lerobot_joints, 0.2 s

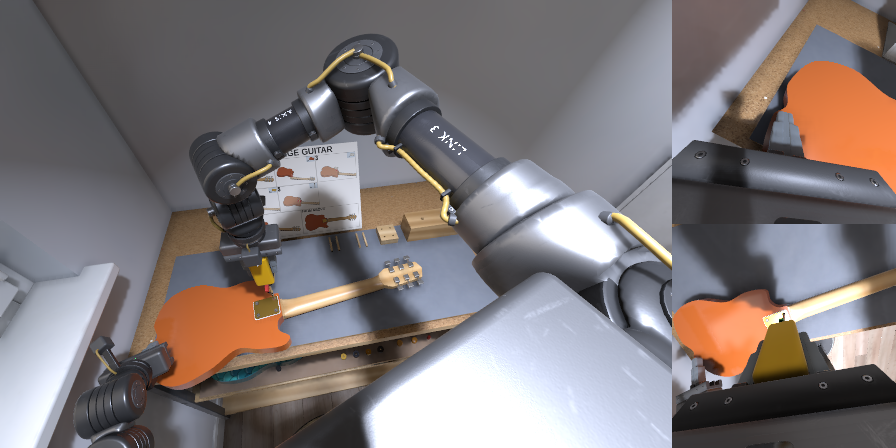R joints 99 6 -112 98 -69 6 21, 488 -54 221, 1 -1 -100, -33 -95 0, 42. L joints -7 5 -7 114 3 -62 4, 506 238 75, 71 -3 -70, -4 -100 0, 0. Torso joints 854. Base. Camera 117 -39 747, 58 -32 -75, -49 -87 0
{"right_j1.pos": 99.1, "right_j2.pos": 5.8, "right_j3.pos": -111.6, "right_j4.pos": 98.2, "right_j5.pos": -68.7, "right_j6.pos": 5.7, "right_j7.pos": 20.8, "right_grip.pos": 38, "left_j1.pos": -6.7, "left_j2.pos": 4.5, "left_j3.pos": -7.3, "left_j4.pos": 114.2, "left_j5.pos": 2.8, "left_j6.pos": -61.9, "left_j7.pos": 3.8, "left_grip.pos": 0, "t1.pos": 853.7, "forward.pos": 0.0, "left.pos": 0.0, "turn_left.pos": 0.0}

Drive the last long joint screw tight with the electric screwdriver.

{"right_j1.pos": 98.6, "right_j2.pos": 5.7, "right_j3.pos": -111.9, "right_j4.pos": 97.9, "right_j5.pos": -68.4, "right_j6.pos": 5.4, "right_j7.pos": 20.6, "right_grip.pos": 29, "left_j1.pos": -6.5, "left_j2.pos": 4.5, "left_j3.pos": -7.2, "left_j4.pos": 113.8, "left_j5.pos": 2.5, "left_j6.pos": -62.1, "left_j7.pos": 3.9, "left_grip.pos": 0, "t1.pos": 853.2, "forward.pos": 0.0, "left.pos": 0.0, "turn_left.pos": 0.0}
